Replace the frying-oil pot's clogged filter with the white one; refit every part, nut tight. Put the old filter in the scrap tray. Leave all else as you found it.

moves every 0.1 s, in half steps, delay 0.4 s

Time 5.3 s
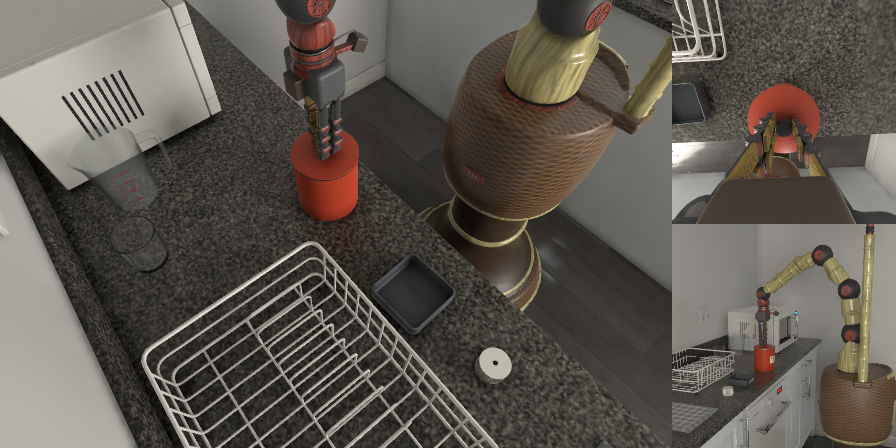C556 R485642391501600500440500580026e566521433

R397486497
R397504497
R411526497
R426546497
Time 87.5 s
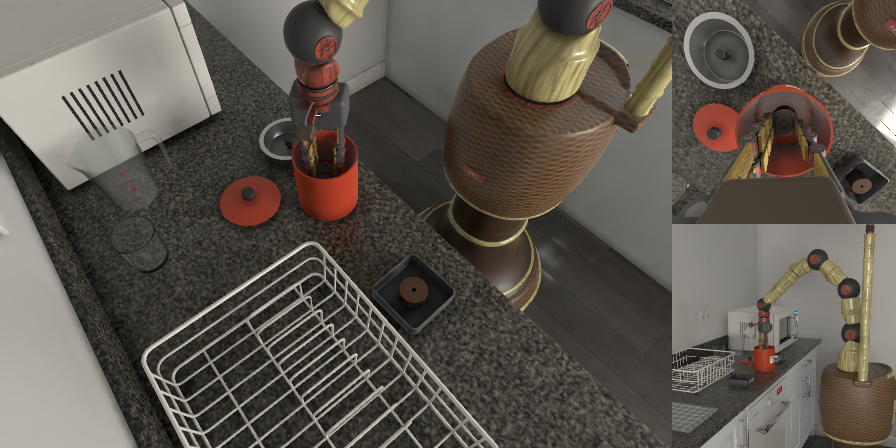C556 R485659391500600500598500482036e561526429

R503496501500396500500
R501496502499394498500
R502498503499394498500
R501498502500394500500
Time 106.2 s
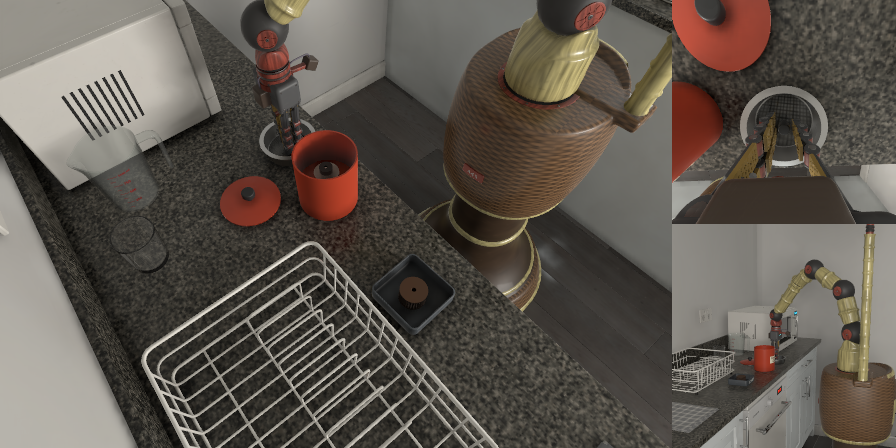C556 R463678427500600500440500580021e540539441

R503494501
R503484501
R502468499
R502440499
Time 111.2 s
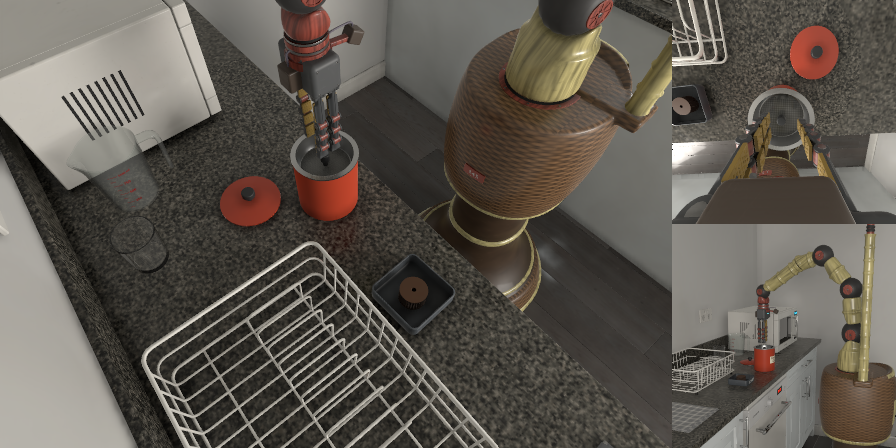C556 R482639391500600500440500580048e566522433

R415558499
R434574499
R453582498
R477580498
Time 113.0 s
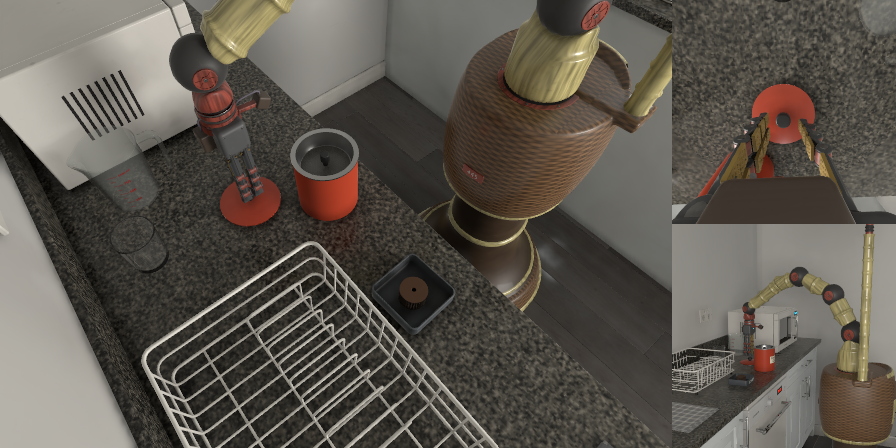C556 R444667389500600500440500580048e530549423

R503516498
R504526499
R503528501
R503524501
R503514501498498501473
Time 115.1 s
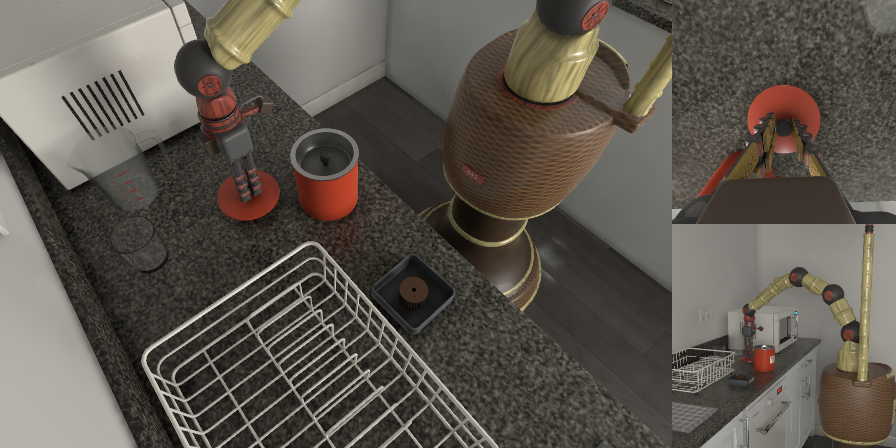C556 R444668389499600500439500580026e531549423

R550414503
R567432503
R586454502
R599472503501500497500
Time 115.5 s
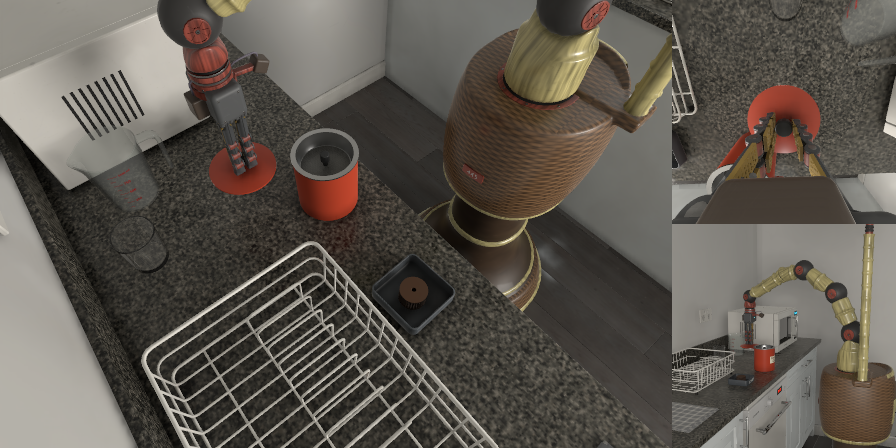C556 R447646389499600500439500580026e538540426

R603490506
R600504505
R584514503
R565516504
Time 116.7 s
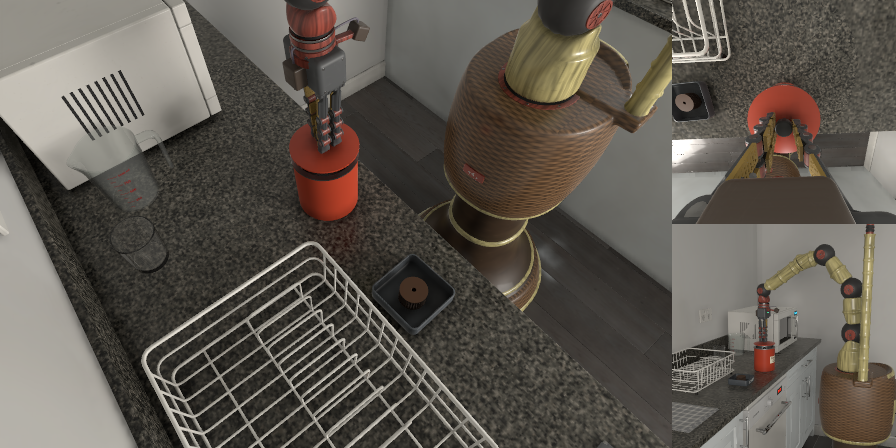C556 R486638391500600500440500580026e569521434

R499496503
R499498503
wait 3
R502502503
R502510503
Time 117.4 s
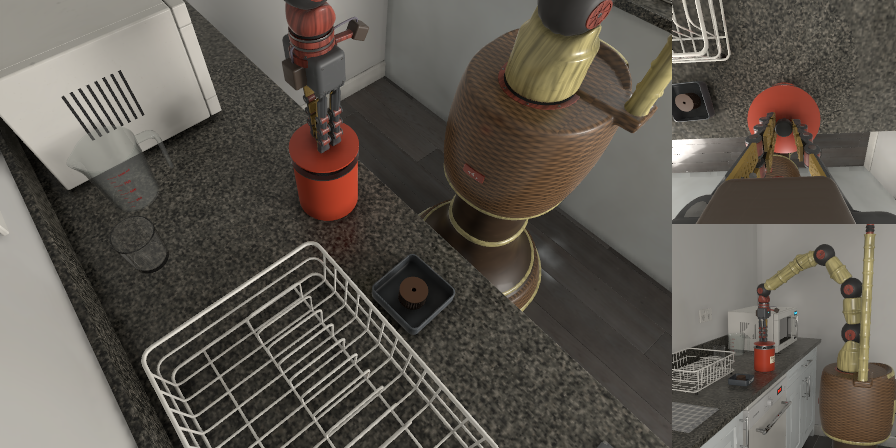C556 R485638391500600500440500580026e568521434

R503516501
R502514499
R501510502
R502508503498500501514
hold
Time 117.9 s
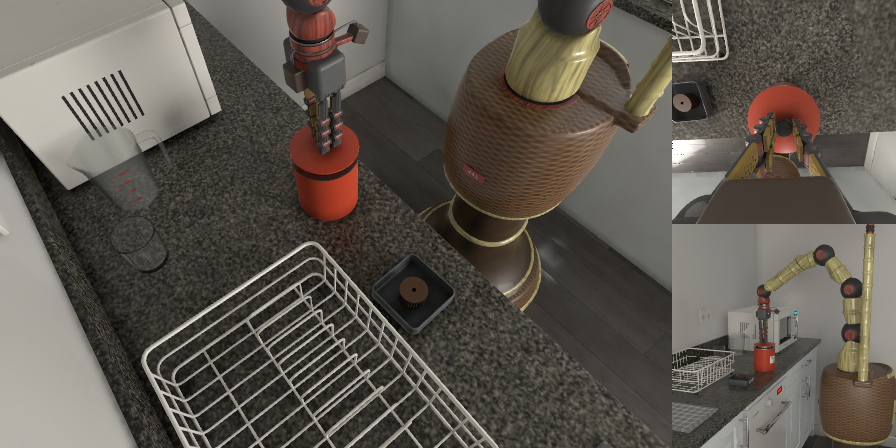C556 R486640391500600500440500580026e568521434

hold
hold
hold
hold
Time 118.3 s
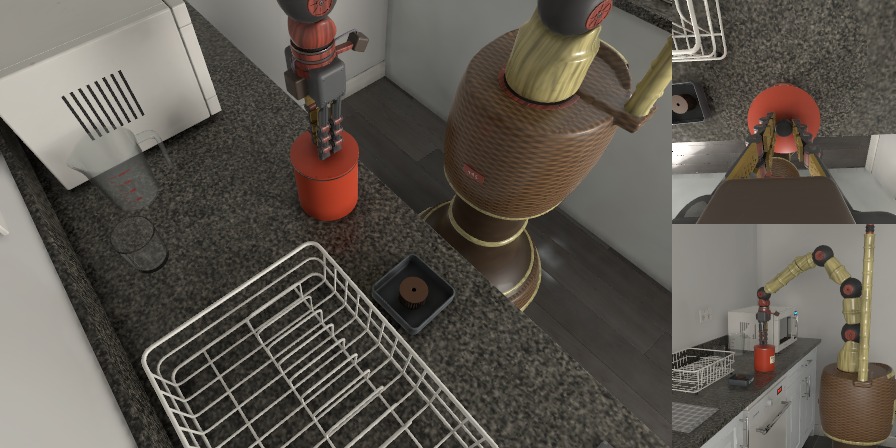C556 R485643391500600500440500580026e567522433

hold
hold
hold
hold
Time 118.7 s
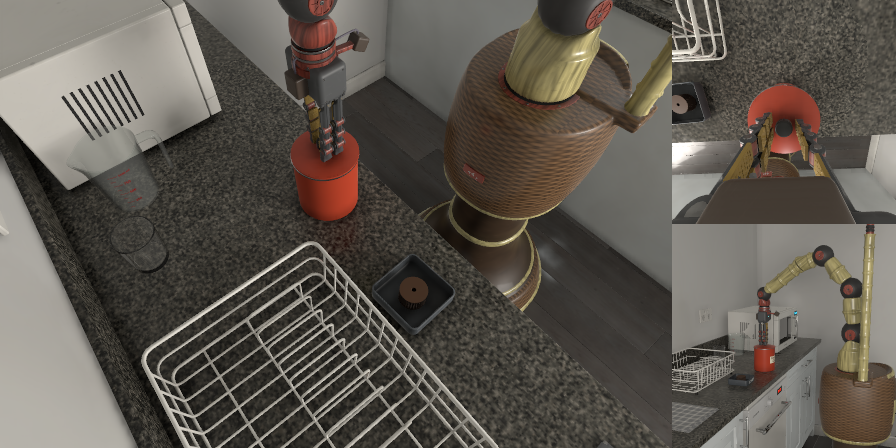C556 R485643391500600499440500580040e567522433

R503486501500500500540
R503474501500500500540
R504452502501500502540
R508436504500500500540
R516426509500500500540
R526432517500500500540
R534444518500500500540
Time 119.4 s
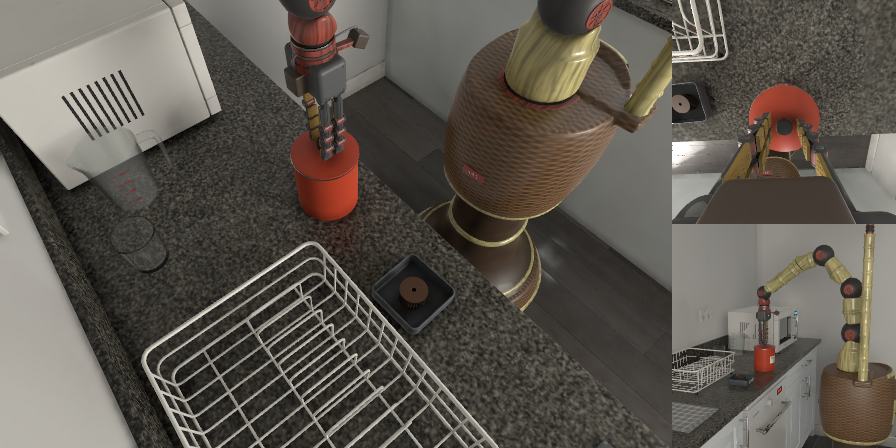C556 R486641391500600499440500580040e568521434

R535456520502500499540
R526472514502500499540
R516484509501500497540
R508492504499500498537
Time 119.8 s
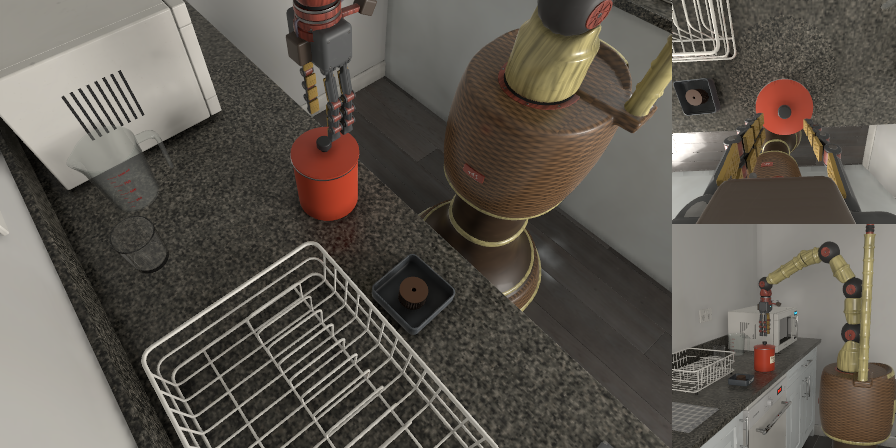C556 R489627393499600500439500580068e575517437

R502494503500500500500
R502496503
hold
hold
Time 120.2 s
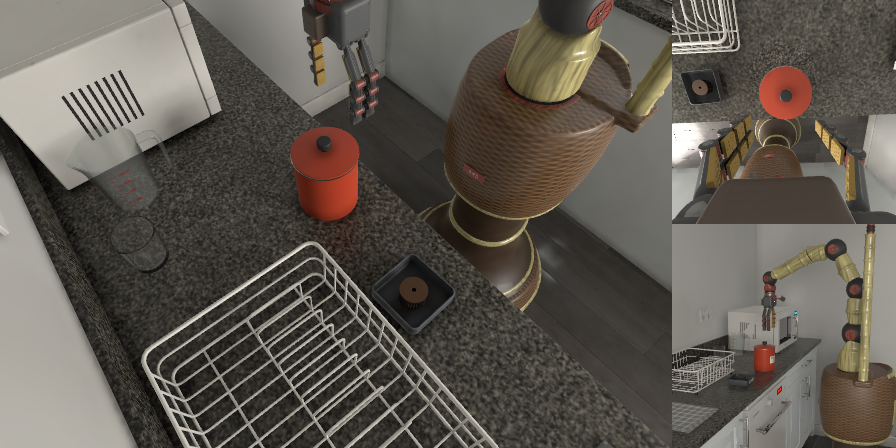C556 R494621396500600500439500580103e581515440

hold
hold
hold
hold
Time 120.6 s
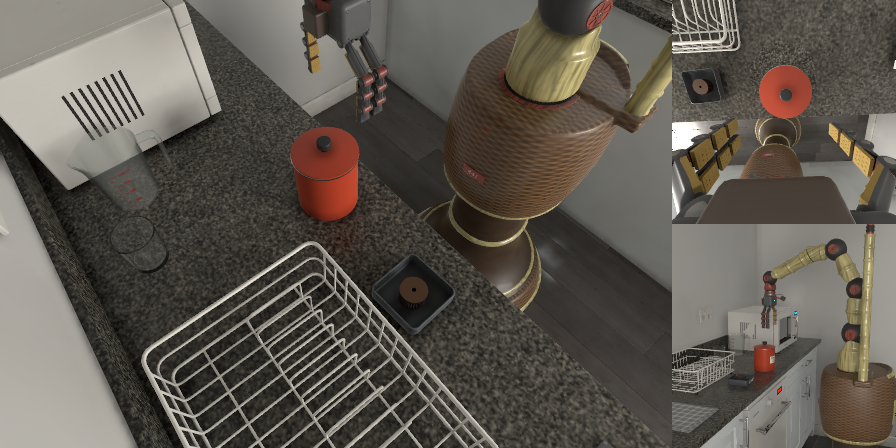C556 R494620396500600500439500580132e582515441

hold
hold
hold
hold
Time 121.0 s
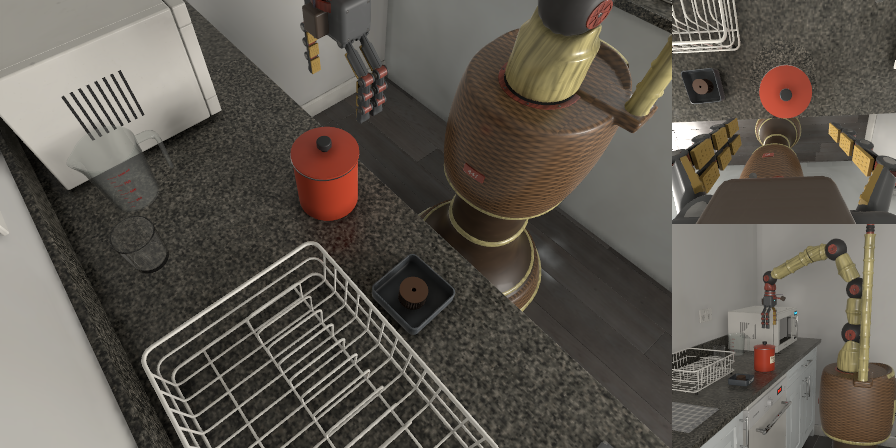C556 R494620396500600500439500580132e582515441

hold
hold
hold
hold
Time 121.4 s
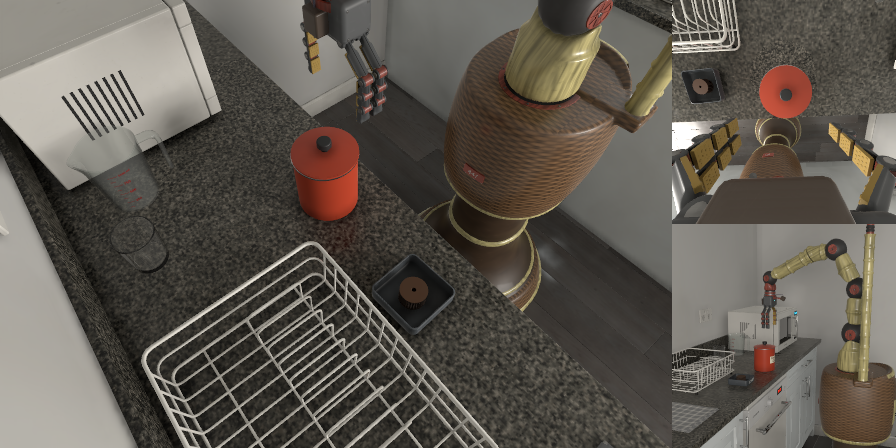C556 R494620396500600500439500580132e582515441

done
